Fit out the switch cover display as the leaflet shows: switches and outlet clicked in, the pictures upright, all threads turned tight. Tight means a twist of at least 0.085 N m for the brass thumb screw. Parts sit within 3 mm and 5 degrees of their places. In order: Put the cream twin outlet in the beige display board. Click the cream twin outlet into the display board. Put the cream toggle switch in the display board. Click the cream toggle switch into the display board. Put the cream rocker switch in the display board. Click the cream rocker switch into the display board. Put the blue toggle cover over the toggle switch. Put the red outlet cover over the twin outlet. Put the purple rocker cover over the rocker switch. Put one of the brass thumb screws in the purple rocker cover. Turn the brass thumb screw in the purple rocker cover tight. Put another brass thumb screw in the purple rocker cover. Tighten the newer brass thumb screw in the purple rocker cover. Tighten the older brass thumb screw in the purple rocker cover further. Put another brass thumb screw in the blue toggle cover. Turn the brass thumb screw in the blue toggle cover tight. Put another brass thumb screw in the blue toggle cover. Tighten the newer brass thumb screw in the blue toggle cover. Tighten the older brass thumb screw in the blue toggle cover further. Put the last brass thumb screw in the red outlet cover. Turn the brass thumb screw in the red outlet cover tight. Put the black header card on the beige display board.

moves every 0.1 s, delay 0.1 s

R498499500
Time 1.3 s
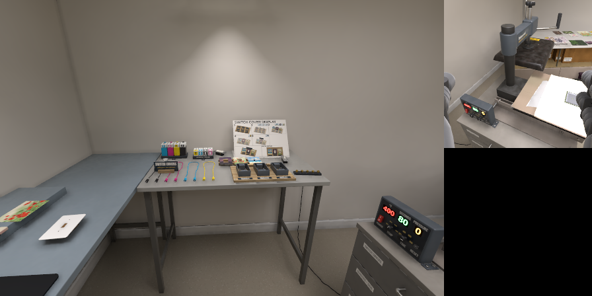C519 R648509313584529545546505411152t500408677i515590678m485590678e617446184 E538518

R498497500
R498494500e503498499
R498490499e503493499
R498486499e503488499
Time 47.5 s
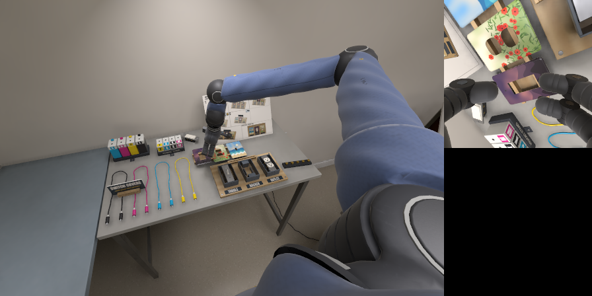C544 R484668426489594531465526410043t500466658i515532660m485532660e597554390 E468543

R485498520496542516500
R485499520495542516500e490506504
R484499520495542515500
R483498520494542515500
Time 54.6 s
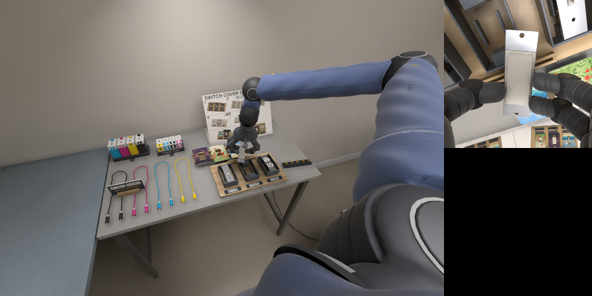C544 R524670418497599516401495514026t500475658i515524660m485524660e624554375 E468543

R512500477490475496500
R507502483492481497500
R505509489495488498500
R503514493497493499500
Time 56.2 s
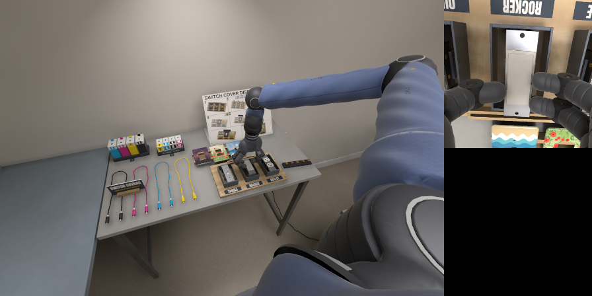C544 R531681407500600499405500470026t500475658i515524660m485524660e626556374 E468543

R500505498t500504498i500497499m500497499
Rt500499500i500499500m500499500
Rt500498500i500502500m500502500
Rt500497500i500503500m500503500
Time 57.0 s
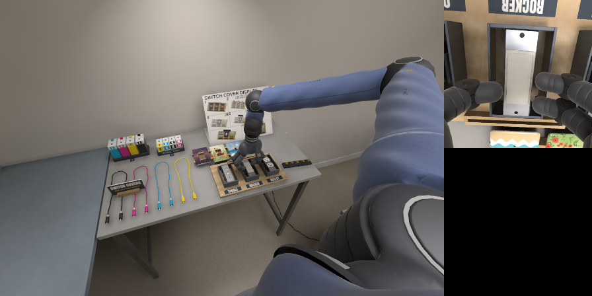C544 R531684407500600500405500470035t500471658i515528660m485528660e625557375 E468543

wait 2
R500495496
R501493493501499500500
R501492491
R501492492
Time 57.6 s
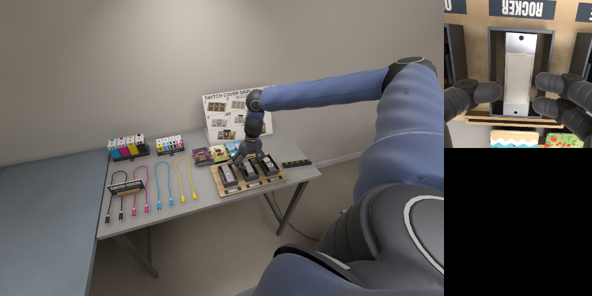C544 R532682405500600500405500470036t500470658i515528660m485528660e626557374 E468543

R500494495
R500497497
hold
Rt500510500i500491500m500491500
Rt500513500i500488500m500488500
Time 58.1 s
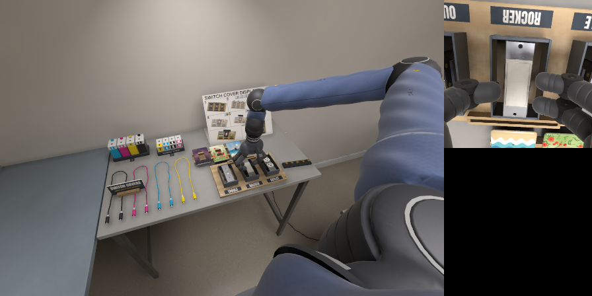C544 R532680404500600500405500469036t500470658i515528660m485528660e628557373 E468543

Rt500508500i500492500m500492500
Rt500504498i500496498m500497498
Rt500497500i500497500m500497500
Rt500500501i500497500m500497500
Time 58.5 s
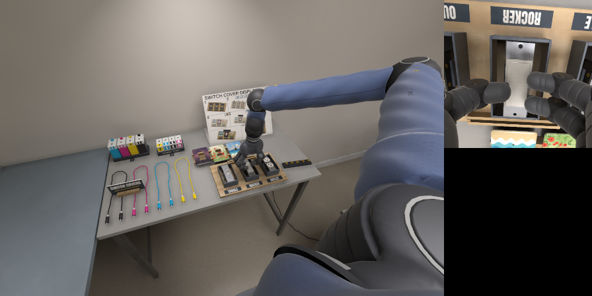C544 R532680404500600500405500469015t500481658i515518660m485519659e628557373 E468543

Rt500502501
Rt500503499i500497499m500497499
Rt500512493i500490495m500490495
Rt500502499i500498499m500498499
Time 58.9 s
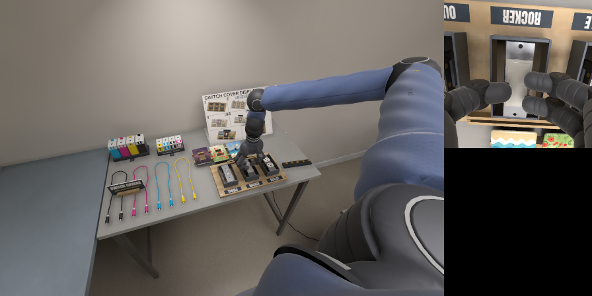C544 R532681404500600500405500469011t500482658i515515660m485515659e628557373 E468543

R499500499t500507497i500494498m500494498
R499504499t500496504i500505503m500505503
R500507499
R500507499i500505502
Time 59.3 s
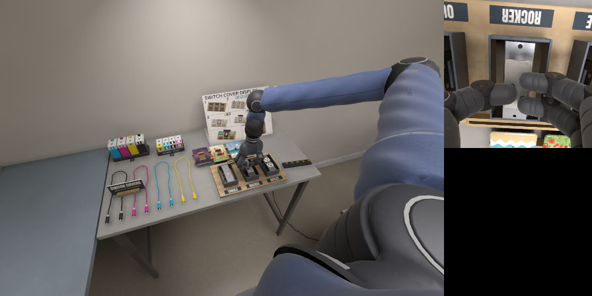C544 R532682404500600500405500469000t500488656i515510658m485511658e627557373 E468543

R500508498t500496502i500505502m500504502
R500511498t500495503i500505503m500505503
R500514499t500495504i500506504
R501517499t500494505i500507505m500506505
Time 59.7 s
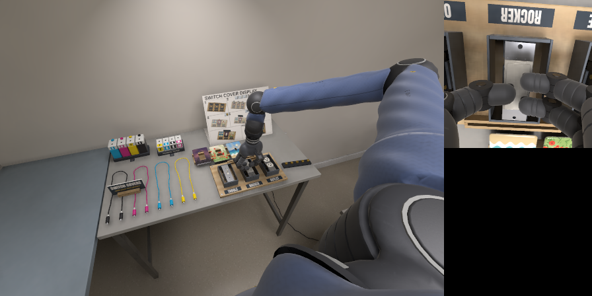C544 R532683405500600501405500469003t500486655i515511656m485512657e627558375 E468543

R501518499t500494506i500508506m500507505
R501518499t500494507i500509507m500508506
Rt500495506i500508506m500507505
Rt500500503i500503504m500502503
Rt500503501i500500502m500499502
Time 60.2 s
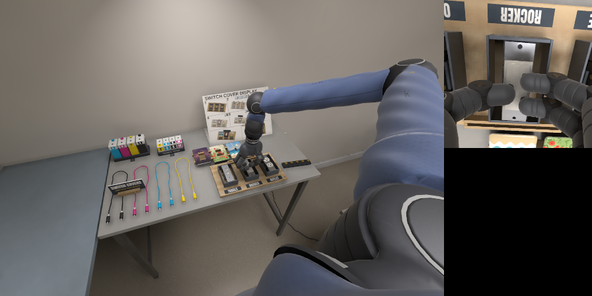C544 R532683406500600501405500469004t500486654i515512655m485512656e627558375 E468543

R501512499t500506500i500497501m500497501
R501500499t500506500m500496501e502498499
R500488500500499500500i500497501e504493498
R497475501502496500500t500501501i500499502m500499501
R491469503505490500500t500496504i500504504m500504504
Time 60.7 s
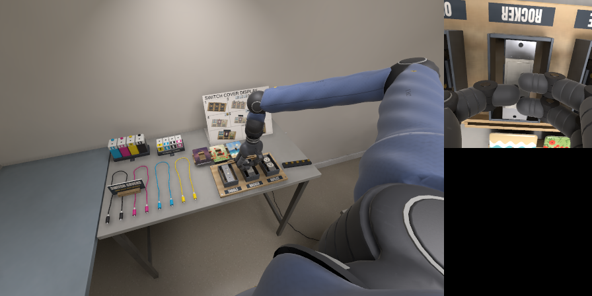C544 R532682404500600500405500469000t500491654i515509656m485509656e628557373 E468543

R486474507508484500500t500478516i500521514m500521514
R480482513510478499500t500456521i500542519m500542519
R476485519512473498500t500449517i500548516m500548516
R473487523511469497500e484494511
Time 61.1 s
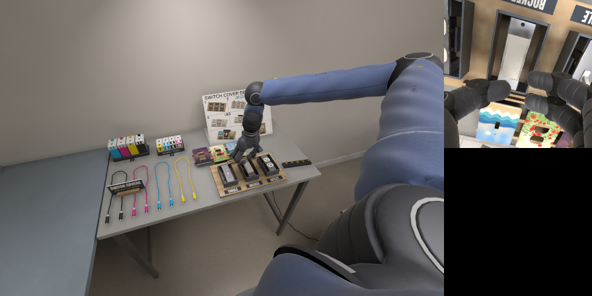C544 R526672409498599511414504448032t500472669i515527670m485527670e626554374 E468543

R472490524509467496500i500520502m500520502e482494512
R470493525506466495500e478494514
R470497524503466494500
R470499525500466493500
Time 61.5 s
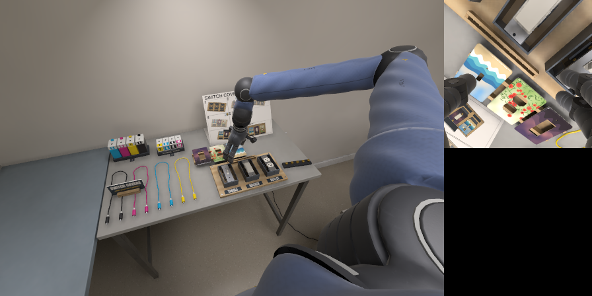C544 R514668420496598521449516415105t500435677i515563678m485563678e617551380 E468543

R471502525497466493500
R473504524494469494500
R476506522492472494500e459495518
R480506517492477495500
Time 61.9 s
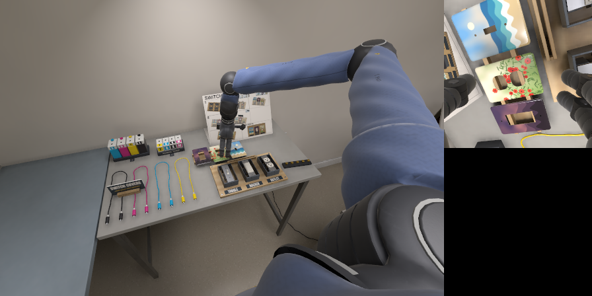C544 R502669431496599514498514401106t500435676i515564678m485564678e602550388 E468543

R484504512493483497500
R490507508495488498500
R494511505497492499500
R496511502498495500500
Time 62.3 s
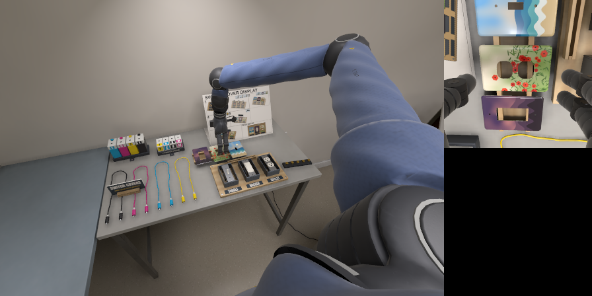C544 R496672437500600502526502403106t500435676i515564678m485564678e588548393 E468543

R498505501
hold
hold
hold
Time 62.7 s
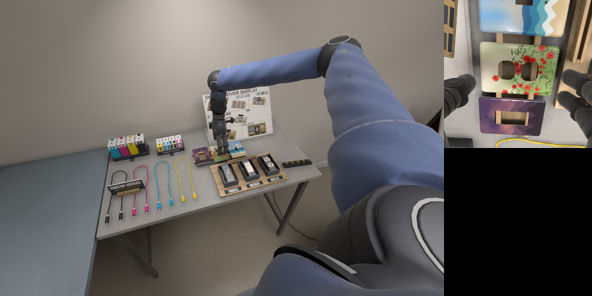C544 R494676438500600500530500405106t500435676i515564678m485564678e585549394 E468543

R500506498501501500500
R501515498
R501517498500501499500
R500515498
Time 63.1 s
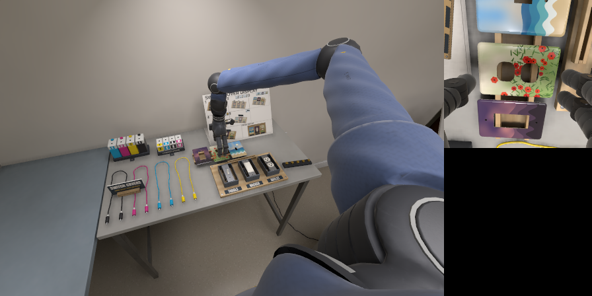C544 R495679438500600501529501404106t500435676i515564678m485564678e585551394 E468543

R500513498
R500510498
R500505498
hold
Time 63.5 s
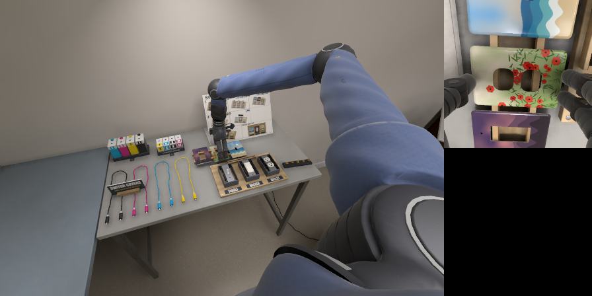C544 R495685438501600500529500404106t500435676i515564678m485564678e583554395 E468543

hold
hold
Rt500509500i500491500m500491500
Ri500487500m500487500
hold
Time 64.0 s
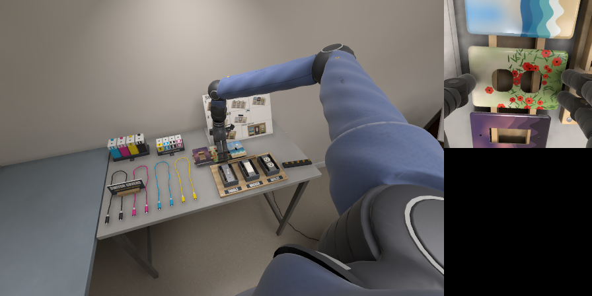C544 R495686438500600500529500404104t500436676i515563678m485562678e583554395 E468543

Rt500505500i500495500m500494500
Rt500497500m500499500
Rt500501500i500497500m500497500
Rt500502500i500499500m500499500
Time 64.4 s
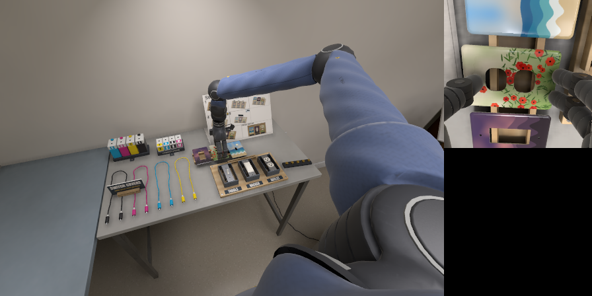C544 R495686438500600500529500404085t500444677i515552678m485552678e583554395 E468543

Rt500501500
Rt500504500i500497500m500498500
Ri500500501m500500501
Ri500498500m500498500
Rt500501500i500501500m500501500
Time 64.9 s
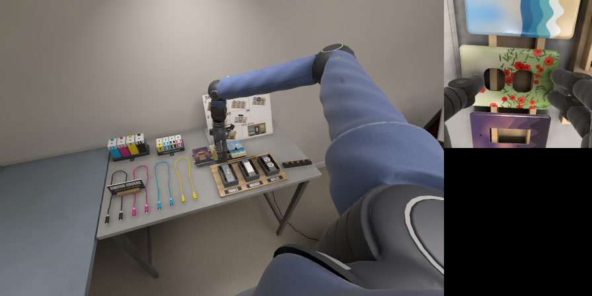C544 R495686438500600500529500404081t500446676i515550678m485550678e583554395 E468543

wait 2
R500493498500502500500t500492500i500509500m500509500
R500488498500506500500t500484500i500517500m500517500
R500489499500514500500t500477500i500524500m500524500e501498500
R499494499500523500500m500518500e500503501
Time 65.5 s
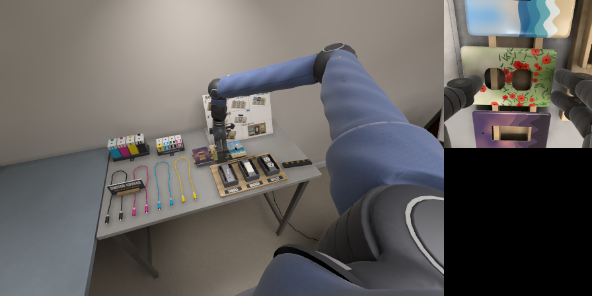C544 R495684438500600500525500403094t500441677i515557678m485558678e584554394 E468543

R499496499500533500500e500507500
R499497499500541500500e500508501
R500497499500545500500
R500496499500546500500
